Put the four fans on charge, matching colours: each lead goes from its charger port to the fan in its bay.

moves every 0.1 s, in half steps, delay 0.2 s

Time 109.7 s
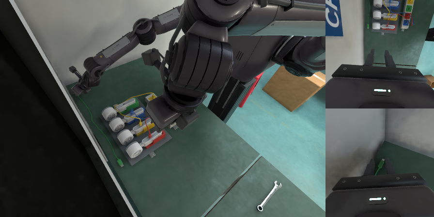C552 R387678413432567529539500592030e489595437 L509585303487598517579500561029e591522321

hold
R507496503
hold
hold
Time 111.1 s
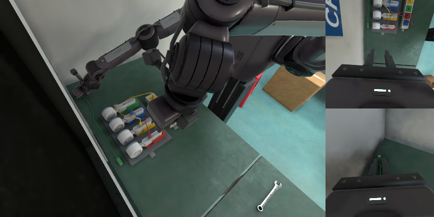C552 R387681413432567529539500592011e492598431 L509585303487598517579500561029e591522321

R510452507499498502500e475474557
R512436507499496502500e475462563
R512422507499492502500
R511410505498486504500
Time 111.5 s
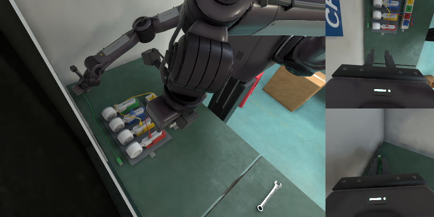C552 R388674414431567528538500592011e488594441 L509585304487598517579500561029e591522321

R507396503496480505500
R505386502496476505500e497444577
R504380502497474507500e504444571
R504378500497474507500e508452567
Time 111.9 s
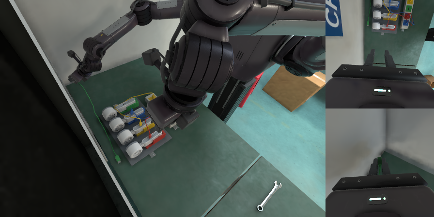C552 R389654415426565518527503596011e484583460 L509585303487598517579500561029e591522321

R504378500497476507500e511462559
R504376500496476509500e515464555
R504376500498474510500
R504378500498474510500
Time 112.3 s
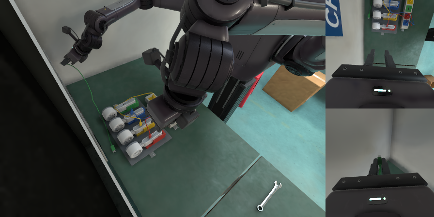C552 R389627416421561502507506600011e486572477 L509585304487598517579500561029e591522321

R504378500497474512500
R505378502497476512500
R505378502497476512500
R506378501497476512500e514478519
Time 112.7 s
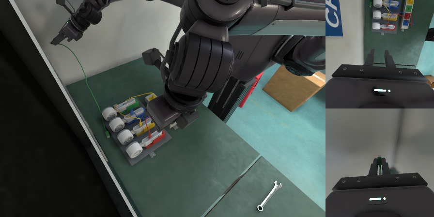C552 R390601416417554484487508599011e491567489 L509585304487598517579500561029e591522321

R512382503496476514500
R519390506498476514500
R538418519498476514500
R560446533498478514500
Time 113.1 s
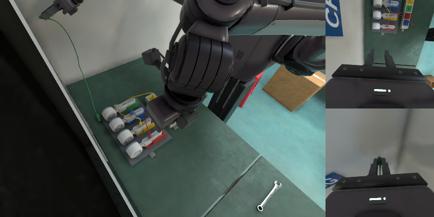C552 R391575417417546468468508594011e495563495 L509585303487598517579500561029e591522321

R578470545496478514500
R589482550495478515500
R593490552497478516500
R594492550497478516500e590544559
